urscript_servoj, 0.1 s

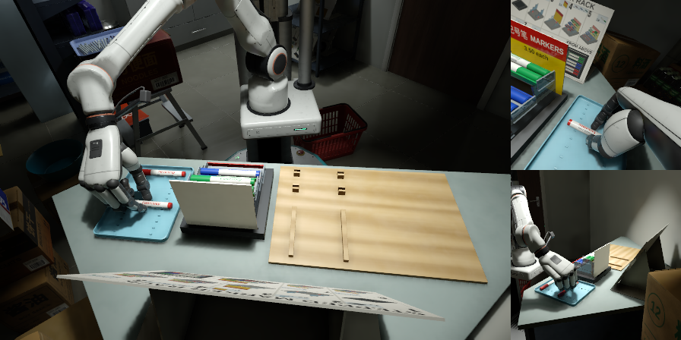R joints 45 25 90 26 57 -68, 606 -341 26, 1 26 -96, 98 -18 -4, 2, tips 22 49 177, 23 83 178, 9 62 105, -14 58 93, -30 55 84. Torso joints 340. Base. Camera 1128 -48 593, -73 -2 -69, 4 100 -7
servoj([0.7810, 0.4389, 1.5646, 0.4473, 1.0034, -1.1820])
rq_move(251)
set_thumb([0.022, 0.049, 0.177])
set_index([0.023, 0.083, 0.178])
set_middle([0.009, 0.062, 0.105])
set_ring([-0.014, 0.058, 0.093])
set_little([-0.030, 0.055, 0.084])
set_torso([0.340])
set_base([0.000, 0.000, 0.0000])

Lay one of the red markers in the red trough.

servoj([0.7807, 0.4402, 1.5643, 0.4446, 1.0038, -1.1804])
rq_move(255)
set_thumb([0.022, 0.053, 0.176])
set_index([0.023, 0.080, 0.177])
set_little([-0.030, 0.056, 0.084])
set_base([0.000, 0.000, -0.0001])
